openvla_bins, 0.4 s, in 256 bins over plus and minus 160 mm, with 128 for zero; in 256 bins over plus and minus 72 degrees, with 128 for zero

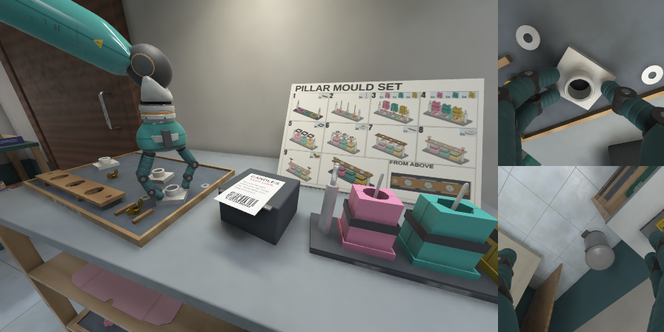R 400 -36 -163, 0 93 37, -42 -34 84, 126, tips 0 -75 146, 12 74 147, -12 74 147. L -174 47 378, 0 93 37, 79 -22 57, 40, tips 0 29 145, 12 -29 146, -12 -29 146. Base. Head 40 22. Camera 222, 0 -93 -37

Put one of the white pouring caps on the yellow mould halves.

128 128 128 128 128 128 255 128 128 128 128 128 128 128 128 128 129 129 128 129 128 128 33 128 122 129 128 135 129 128 135 129 128 128 128 128 128
